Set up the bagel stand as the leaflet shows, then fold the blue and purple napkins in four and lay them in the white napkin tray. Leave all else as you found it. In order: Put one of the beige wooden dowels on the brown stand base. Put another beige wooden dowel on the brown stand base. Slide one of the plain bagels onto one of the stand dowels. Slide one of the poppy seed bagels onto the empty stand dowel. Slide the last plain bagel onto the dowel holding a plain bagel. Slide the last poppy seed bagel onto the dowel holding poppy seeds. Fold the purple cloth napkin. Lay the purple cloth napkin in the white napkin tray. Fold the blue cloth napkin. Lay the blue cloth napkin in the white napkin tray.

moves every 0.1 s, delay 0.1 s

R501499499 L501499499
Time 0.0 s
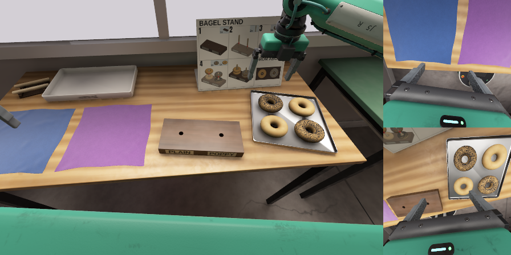C553 R563584364501600500600499496110e633544304 L367589319500600500600500496110e341536229

B501504499
B504513496
B507526492
B511538488
B514547486
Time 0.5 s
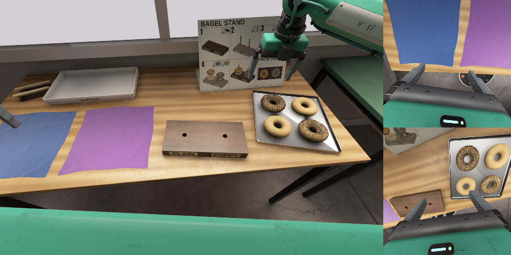C553 R562584364500600500600500496110e632544304 L366589319499600500600501496110e340537230

B516553484
B517557483
B517557482
B516554483
B514549485
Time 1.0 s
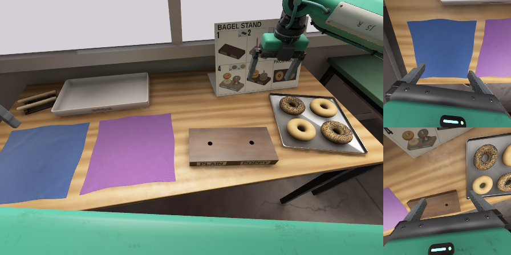C553 R563584364501600500600499496110e634543304 L367590319500600500600500496110e342536229

B512541488
B509530491
B505517495
hold
hold
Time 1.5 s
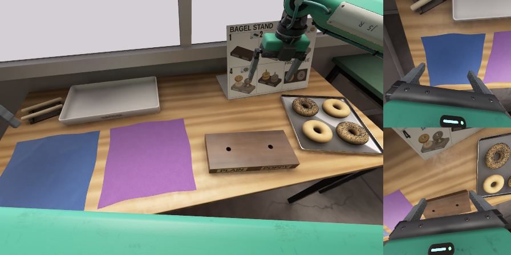C553 R564584364501600500600499496110e635543303 L368590318500600500600500496110e343536229

hold
hold
hold
hold
hold
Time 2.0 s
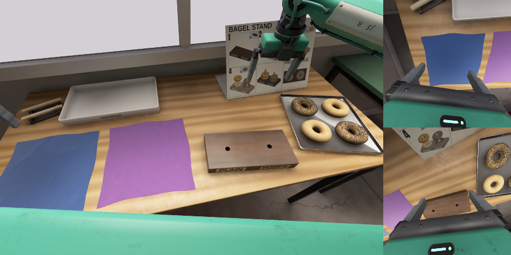C553 R563584364501600500600499496110e633543304 L367590319500600500600500496110e341536229

hold
R506500490 L499501502499495498460
R511500479 L496505507498490496460
R519500465 L493510512496482493460
R526500452 L490513517494475490460
